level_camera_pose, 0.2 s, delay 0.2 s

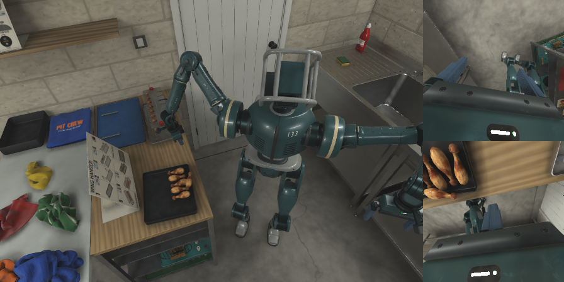R -230 1021 939, 18 98 4, -31 2 95, 0. L 546 827 364, 0 100 0, -95 0 31, 110. Base. Camera 1998, -4 73 68, 100 6 0
R443755485518598504469502595000 L636707341500600500405500531110 B500500500

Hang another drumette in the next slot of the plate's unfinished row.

R443756483518598506464501593031
